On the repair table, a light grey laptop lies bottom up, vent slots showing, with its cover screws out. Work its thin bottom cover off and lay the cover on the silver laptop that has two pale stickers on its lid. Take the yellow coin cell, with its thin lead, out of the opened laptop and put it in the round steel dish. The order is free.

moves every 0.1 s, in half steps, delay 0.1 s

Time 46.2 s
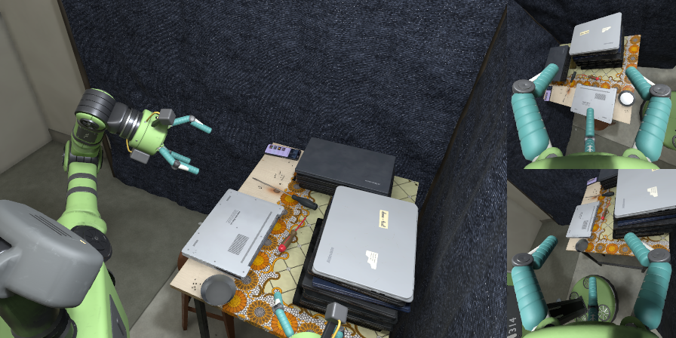C540 R520658334497545589599491508102e513693249 L471628413583555506507501400102e391651440

hold
R500496500 L500496500
R500484500e500484500 L500484500e500484500
R500466500e500466500 L500466500e500466500
R500448500e501448502 L500448500e497446500
R500434500e505436504 L500434500e488428494
R500434500e504436502 L500434500e489430496
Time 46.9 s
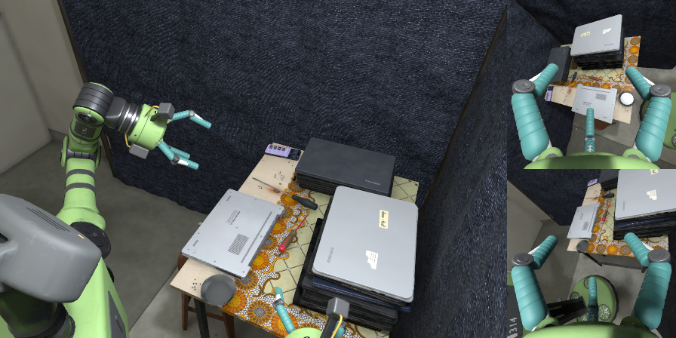C540 R520654334497545589599491508102e513688249 L471623413583555506507501400102e390646439

R500436500e503438500 L500436500e493434498
R500442500e500442500 L500442500e500442500
R500442500e500442500 L500442500e500442500
R500442500e500442500 L500442500e501442502
R500446500e499444498 L500444500e507448502
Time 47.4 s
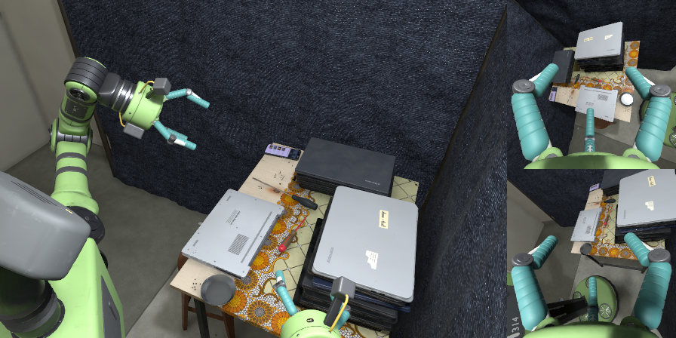C540 R520641334497545589599491508102e514676250 L471611413583555506507501400102e388633439

R500456500e492454496 L500456500e518464507
R500474500 L500474500e516480508
hold
hold
hold
